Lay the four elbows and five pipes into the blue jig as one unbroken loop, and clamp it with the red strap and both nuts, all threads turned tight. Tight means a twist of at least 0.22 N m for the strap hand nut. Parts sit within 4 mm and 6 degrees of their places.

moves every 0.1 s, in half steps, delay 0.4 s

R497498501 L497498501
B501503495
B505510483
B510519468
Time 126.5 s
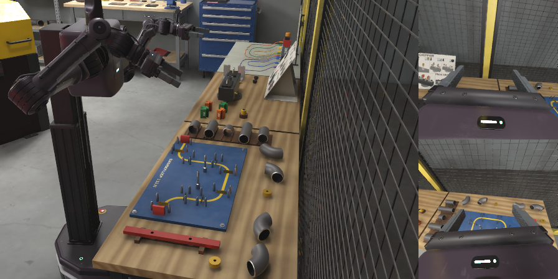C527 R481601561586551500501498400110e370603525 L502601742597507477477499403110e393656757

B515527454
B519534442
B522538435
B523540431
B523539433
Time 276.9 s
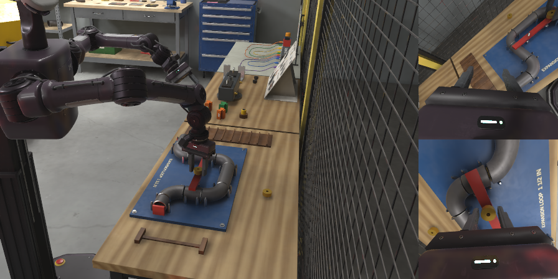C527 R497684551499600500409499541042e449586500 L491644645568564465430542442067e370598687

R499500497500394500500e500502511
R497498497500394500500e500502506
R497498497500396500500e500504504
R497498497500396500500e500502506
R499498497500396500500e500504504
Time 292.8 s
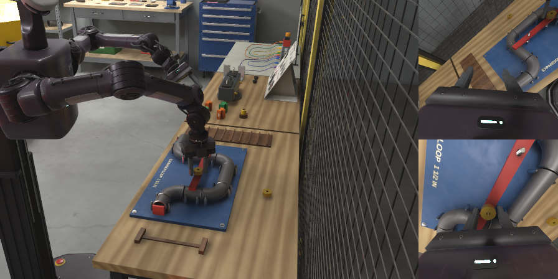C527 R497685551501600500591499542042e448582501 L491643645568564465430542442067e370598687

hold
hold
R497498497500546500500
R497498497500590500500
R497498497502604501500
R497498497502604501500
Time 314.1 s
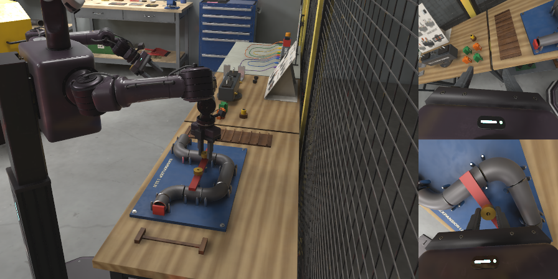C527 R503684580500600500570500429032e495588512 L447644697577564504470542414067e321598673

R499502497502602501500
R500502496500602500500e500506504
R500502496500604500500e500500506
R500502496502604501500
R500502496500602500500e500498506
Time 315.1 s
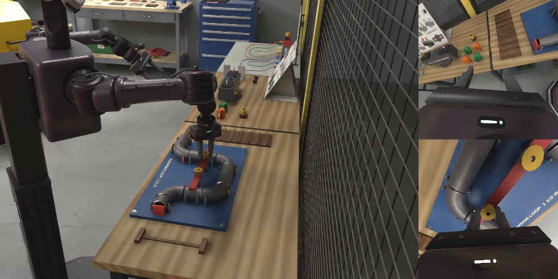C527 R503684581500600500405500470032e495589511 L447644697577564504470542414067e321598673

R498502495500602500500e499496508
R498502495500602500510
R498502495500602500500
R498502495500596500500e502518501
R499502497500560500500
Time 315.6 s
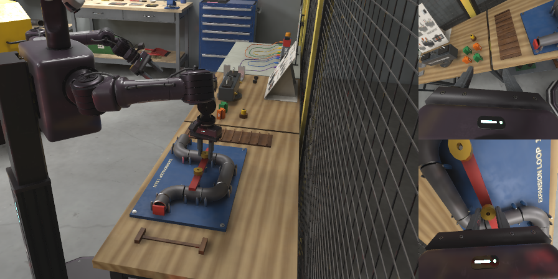C527 R503684580500600500416500554032e495589512 L447644697577564504470542414067e321598673

hold
R499500497500502500500
hold
hold
hold
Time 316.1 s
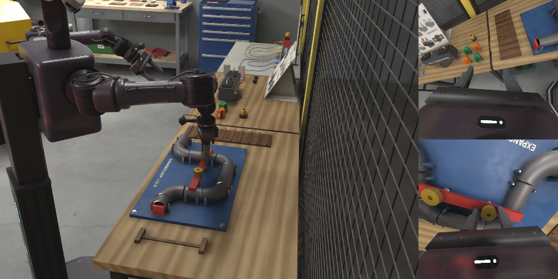C527 R503684580500600500484500599042e495591511 L447643697577564504470542414067e321598673

R499498497500454500500
R499498497500408500500e498482510
R499498497500392500500
R499498497500392500500
R499498497500390500500e497478507
R499498497502390501500
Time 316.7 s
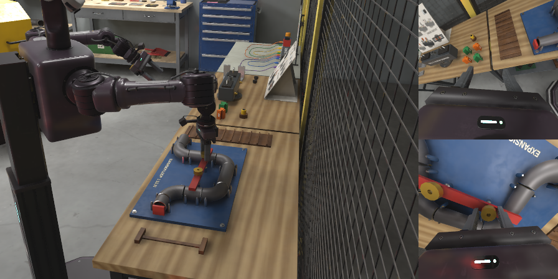C527 R503685580500600499462500593042e495591511 L447644697577564504470542414067e321598673

R500498500502392501500
R501498498500392500500e496480516
R499500497501392498500
R499498497501390498500e494476515
R500498496500390500500e496486509
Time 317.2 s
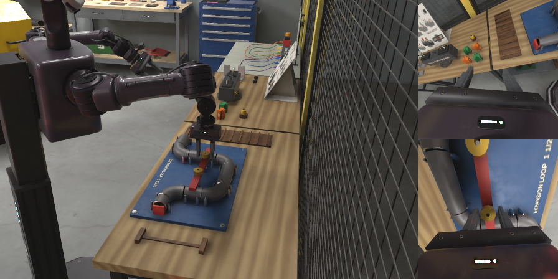C527 R503684580500600500401500515042e494585512 L447644697577564504470542414067e321598673

R499498497500392500500
R499500497500392500500e501504503
R499498497500390500500
R500500496500390500500e502506501
R501498498500392500500
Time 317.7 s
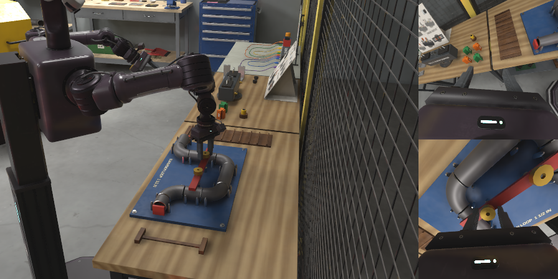C527 R503684580500600500437500422042e493580515 L447644697577564504470542414067e321598673

R499500497500392500500e500500506
R499498497502390501500e501504498
R499498497502392501500
R501498498500392500500e501504503
R499498497500390500500
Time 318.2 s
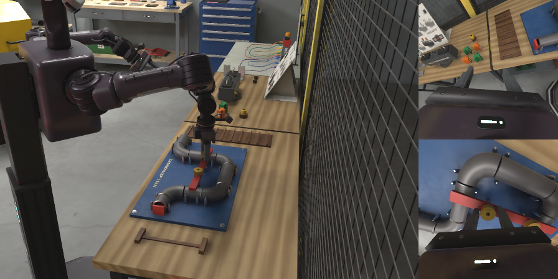C527 R503684580500600499535500406042e493580515 L447644697577564504470542414067e321598673

R500500496500390500500e501504503
R501498498500392500500
R499500497500392500500e501504503
R499498497502390501500
R500500496500390500460e502506501
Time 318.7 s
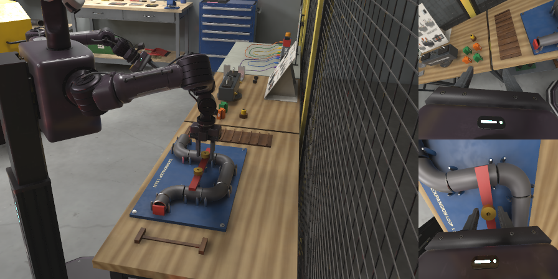C527 R503684580500600500598500483042e493580515 L447644697577564504470542414067e321598673

R501498498500392500460
R499500497500400500460
R499498497500436500500
R497498497500478500466
hold
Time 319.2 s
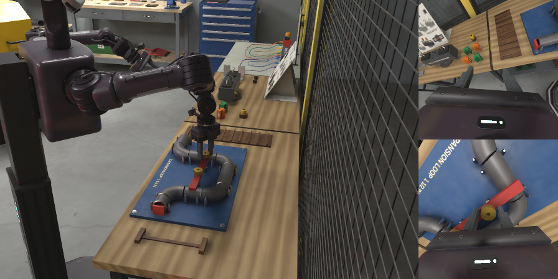C527 R503684580500600500565500576042e493580515 L447644697577564504470542414067e321598673

hold
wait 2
R497498497500544500500
R497498497500586500500
R497498497500602500500
R497498497500604500500
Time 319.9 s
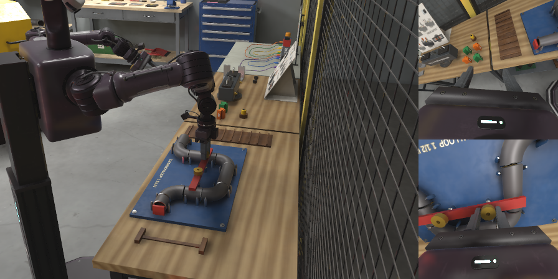C527 R503684580500600500532500595033e493578516 L447644697577564504470542414067e321598672

R497498497500604500500
R499498497500604500500
R499498497500604500500
R499498497500604500500e503516499
R499498497500602500500
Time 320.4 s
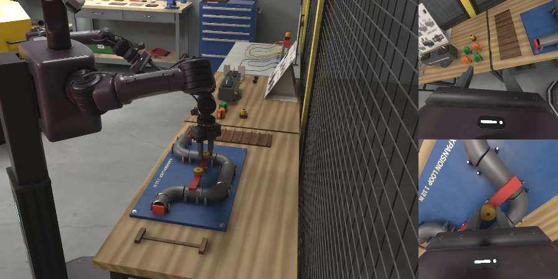C527 R503684580500600500585500552033e494583514 L447644697577564504470542414067e321598672

R499500497500602500500e501510503
R499500497500602500500e500500506
R499500497500602500500
R499500497500602500500e501510503
R499500497500602500500e500498506
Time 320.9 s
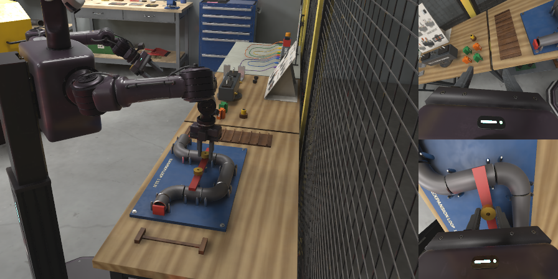C527 R503684580500600500586500450033e495589512 L447644697577564504470542414067e321598672

R499500497500602500500
R499500497500602500500e500498506
R500500496500602500500e499494508
R500500496500602500500
R500500496500602500500e500500506
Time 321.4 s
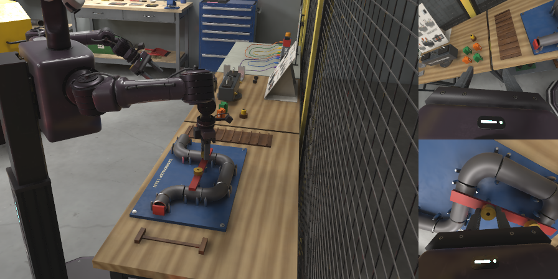C527 R503684580500600500517500401033e495589511 L447644697577564504470542414067e321598673

R500500496500602500500
R500500496500602500500e501510503
R500500496500602500500e500498506
R500500496500602500500
R500500496500602500500e500502504
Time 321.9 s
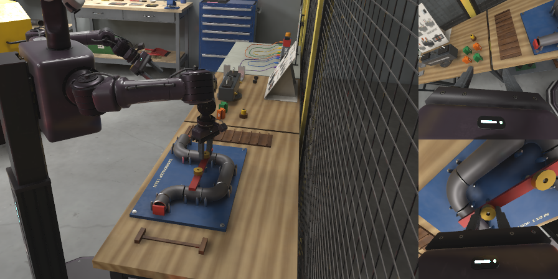C527 R503684580500600500428500430033e495589511 L447644697577564504470542414067e321598673

R500500496500602500500e499492508
R498500495500602500500
R498500495500602500500
R498500495500602500510e502516501
R498500495500602500509
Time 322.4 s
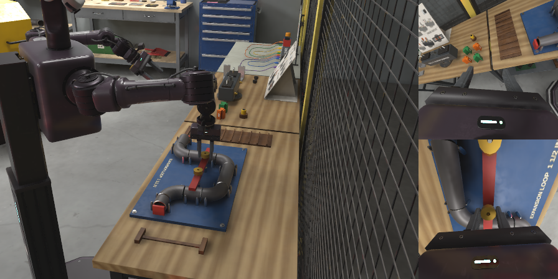C527 R503684581500600500404500529033e495589511 L447644697577564504470542414067e321598673

R497500497500594500500
R497500497500558500500
R497500497500520500500
R501498498
hold
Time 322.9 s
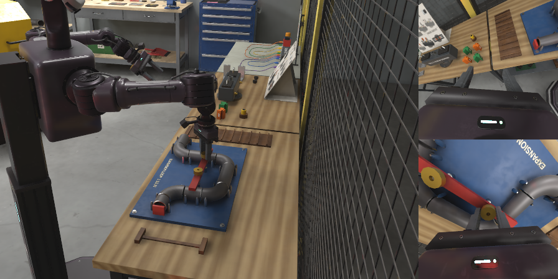C527 R503684580500600500461500592033e495592511 L447644697577564504470542414067e321598673

hold
hold
hold
R499498497500454500500e499486508
R499498497500408500500
R499498497502392501500
